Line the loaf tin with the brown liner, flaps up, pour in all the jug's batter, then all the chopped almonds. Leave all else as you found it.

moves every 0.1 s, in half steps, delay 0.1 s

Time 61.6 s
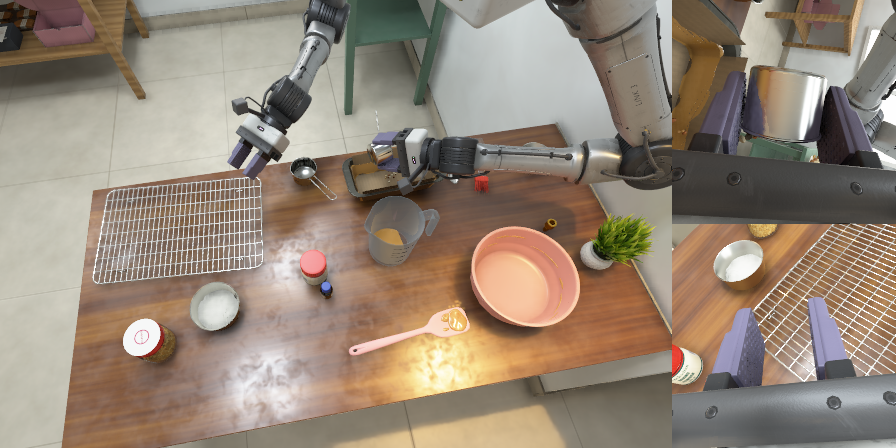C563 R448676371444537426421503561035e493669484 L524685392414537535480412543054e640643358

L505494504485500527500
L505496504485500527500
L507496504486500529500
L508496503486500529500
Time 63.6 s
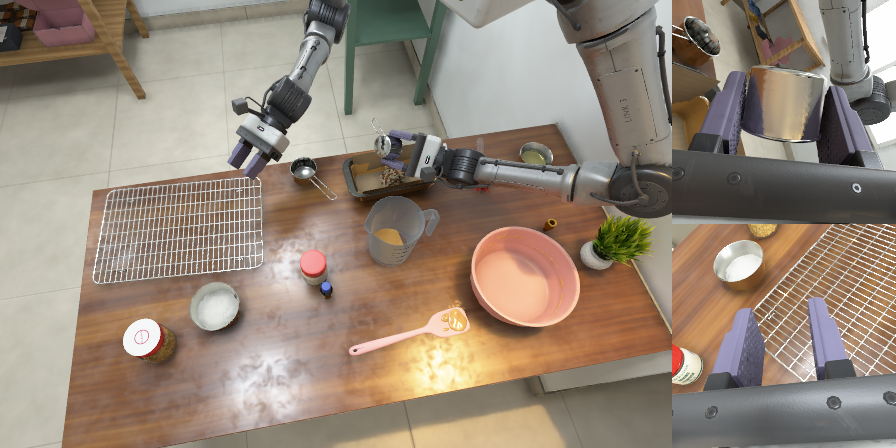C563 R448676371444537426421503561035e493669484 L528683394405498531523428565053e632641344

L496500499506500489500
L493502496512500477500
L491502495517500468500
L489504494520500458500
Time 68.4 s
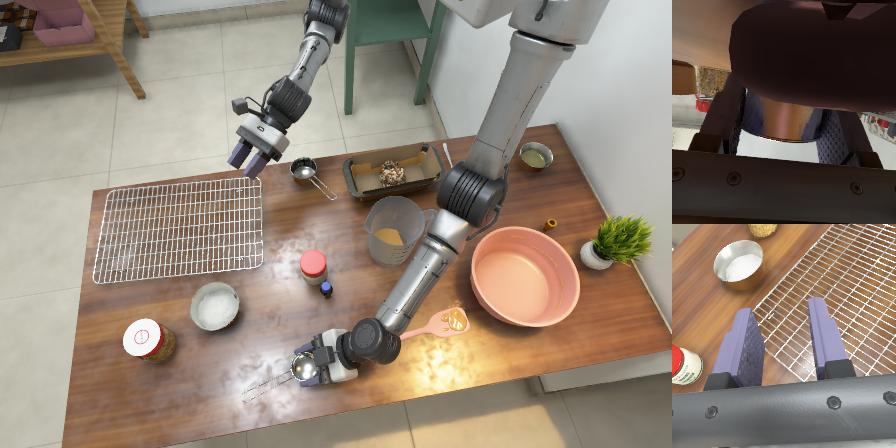C563 R448676371444537426421503561035e493669484 L484719277422559480525500403053e563657346

hold
hold
L500500500500500500523
hold
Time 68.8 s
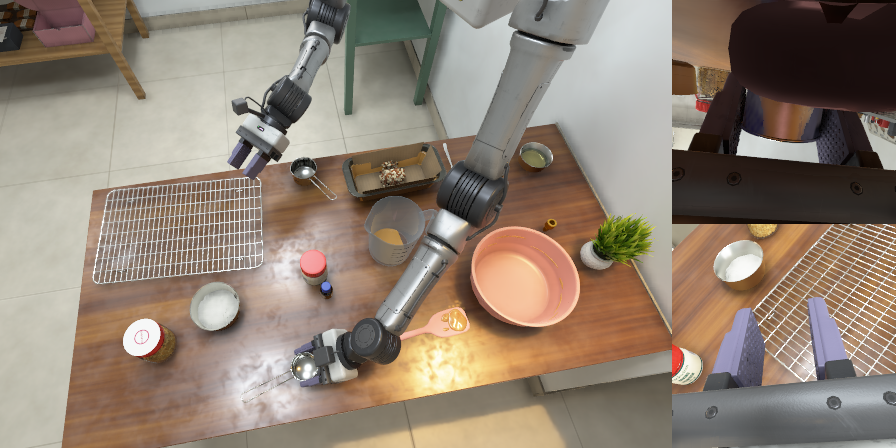C563 R448676371444537426421503561035e493669484 L484719277422559480525500403053e563657346

hold
hold
hold
hold
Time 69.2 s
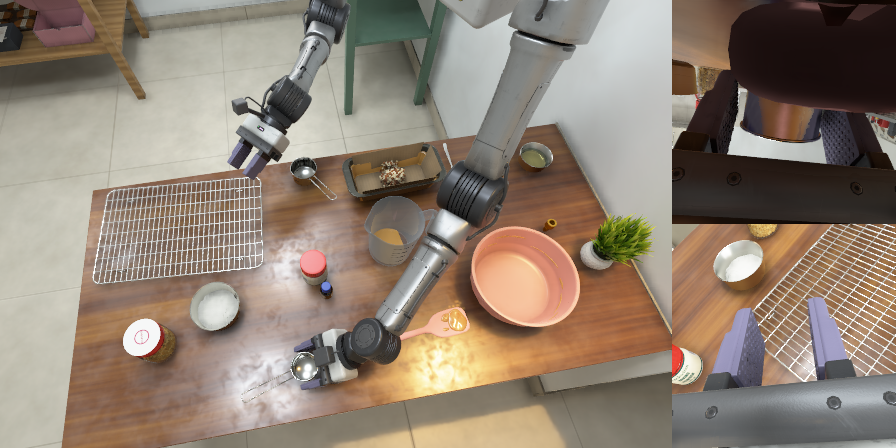C563 R448676371444537426421503561035e493669484 L484719277422559480525500403073e563657346

hold
hold
L502498501
L514490503
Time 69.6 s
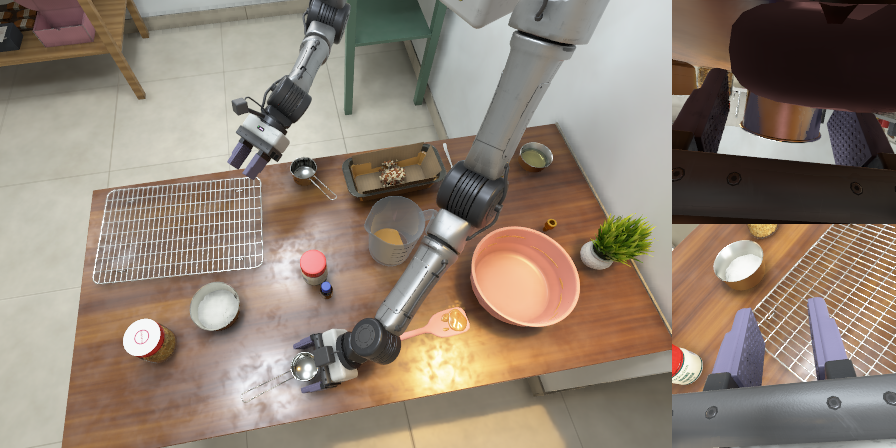C563 R448676371444537426421503561035e493669484 L484719277422559480525500403076e563657346

L532478506
L551466513
L560454516500500500504
L562442516
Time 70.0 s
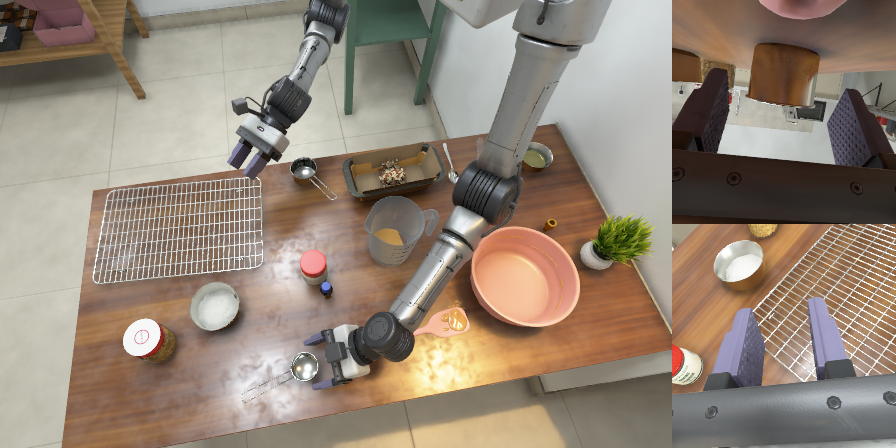C563 R448677371444537426421503561035e493669484 L494711279422559480525500403076e576662351

L555430512
L539410509
L523400506e552496496
L510416501
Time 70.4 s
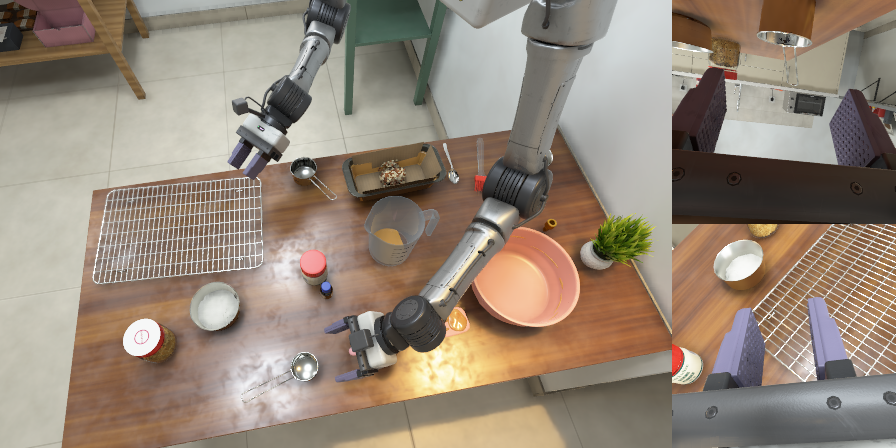C563 R448677371444537426421503561035e493669484 L502693281422559480525500403080e589663354

L504446499
L500476500
hold
hold
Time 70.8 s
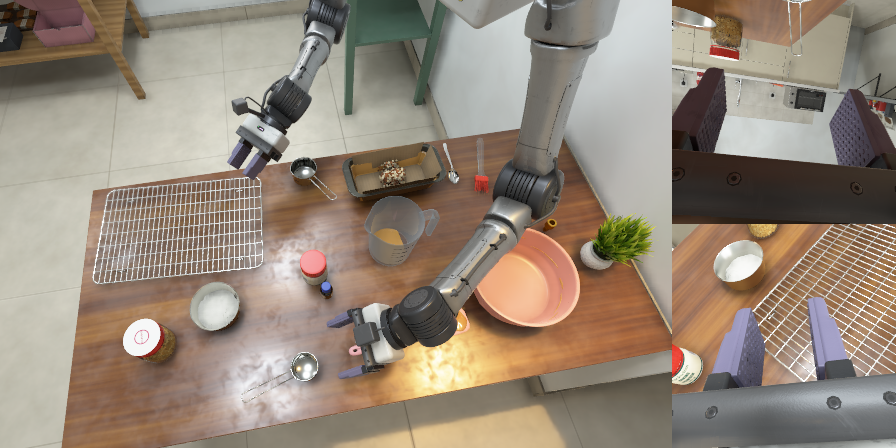C563 R448676371444537426421503561035e493669484 L502688281422559480525500403080e592662352

hold
hold
hold
hold
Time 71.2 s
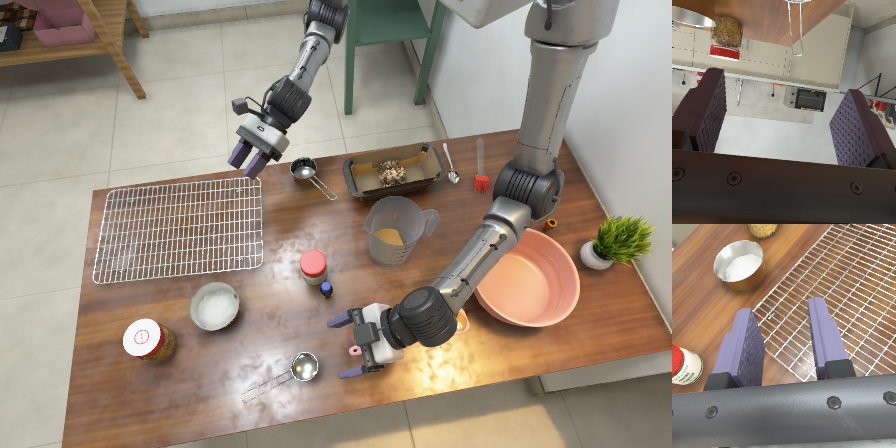C563 R448676371444537426421503561035e493669484 L502688281422559480525500403080e592662352

hold
hold
hold
hold
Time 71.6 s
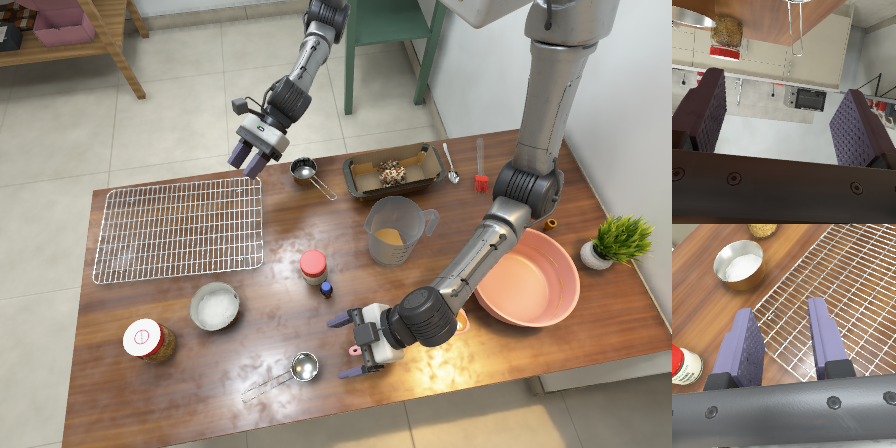C563 R448676371444537426421503561035e493669484 L502688281422559480525500403080e591662352

hold
hold
hold
hold
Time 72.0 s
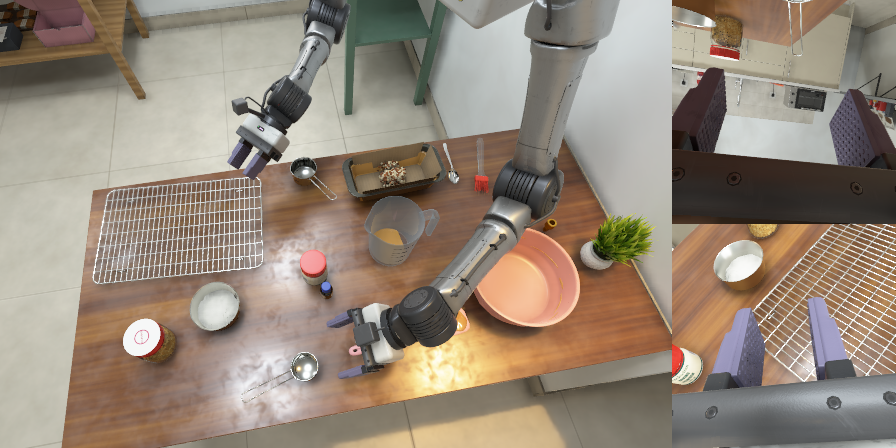C563 R448676371444537426421503561035e493669484 L502688281422559480525500403080e591662352

hold
hold
hold
hold
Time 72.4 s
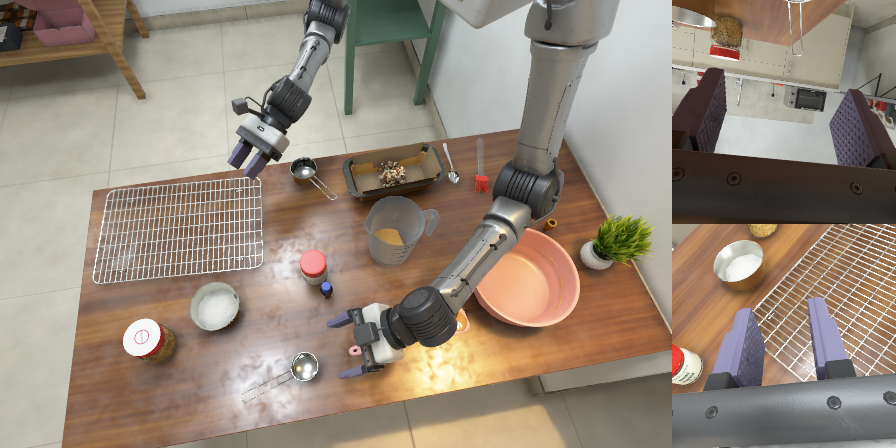C563 R448676371444537426421503561035e493669484 L502688281422559480525500403080e591662352

hold
hold
hold
hold
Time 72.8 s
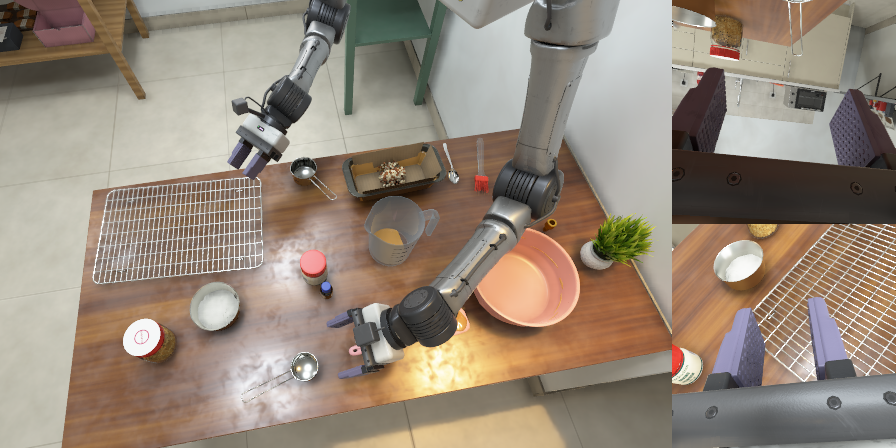C563 R448676371444537426421503561035e493669484 L502688281422559480525500403080e591662352

hold
hold
hold
hold
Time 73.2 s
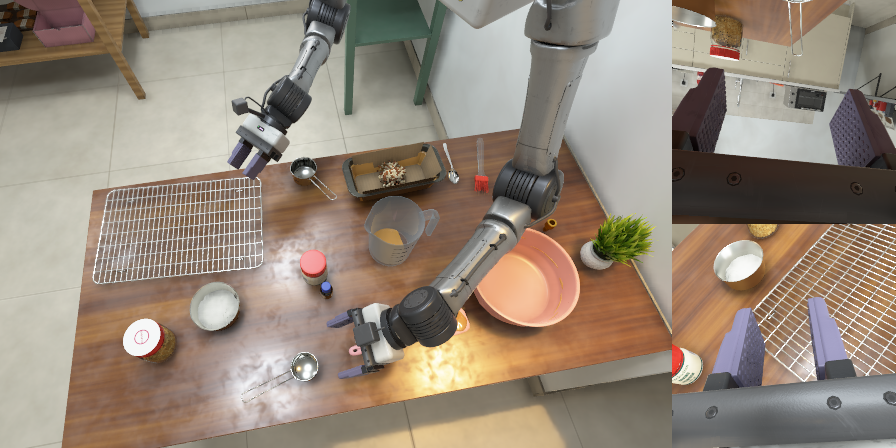C563 R448676371444537426421503561035e493669484 L502688281422559480525500403080e591662352

hold
hold
hold
hold
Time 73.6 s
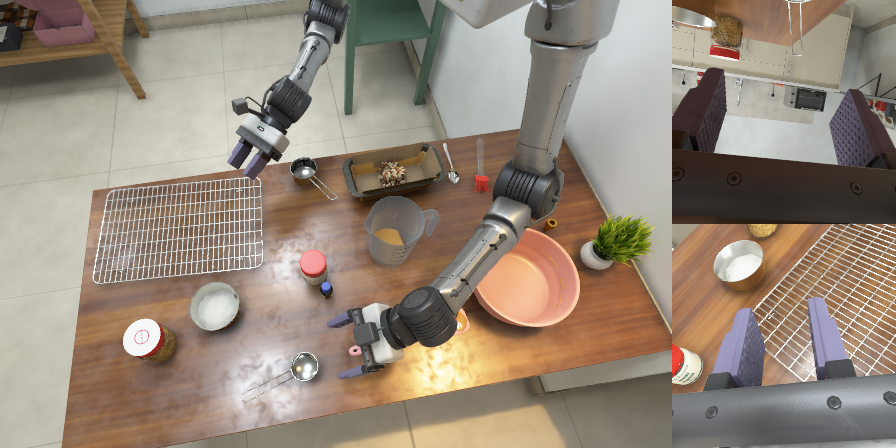C563 R448676371444537426421503561035e493669484 L502688281422559480525500403080e591662352

hold
hold
hold
hold
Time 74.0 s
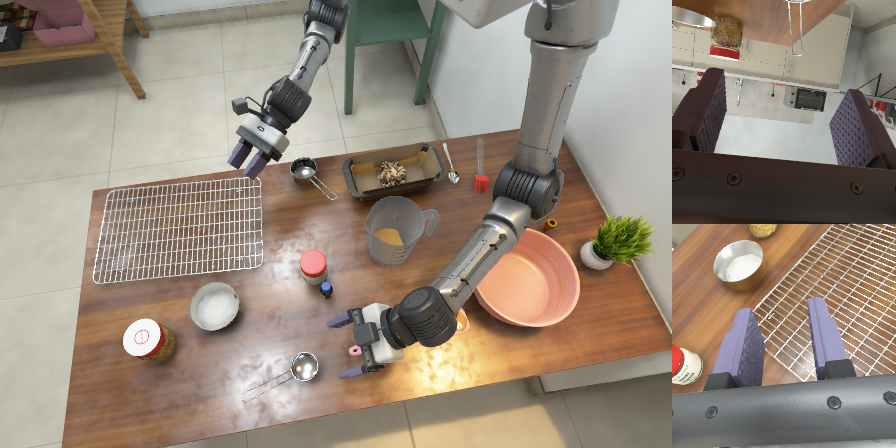C563 R448676371444537426421503561035e493669484 L502688281422559480525500403080e591662352

hold
hold
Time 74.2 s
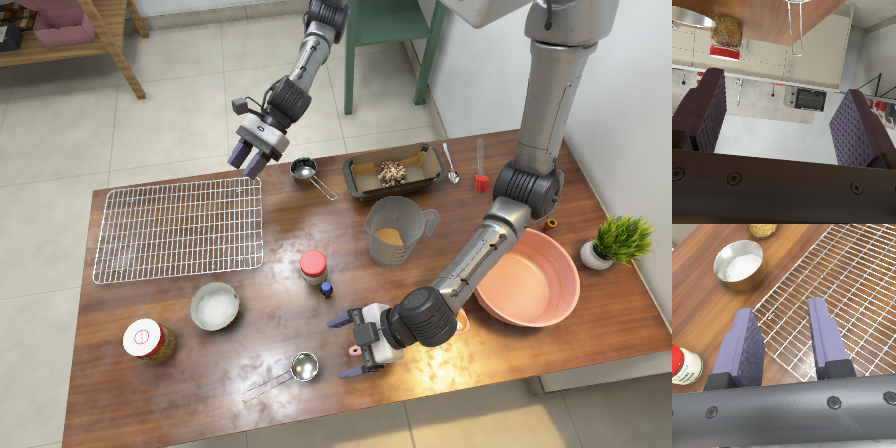C563 R448676371444537426421503561035e493669484 L502688281422559480525500403080e591662352

hold
hold
hold
hold
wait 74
done
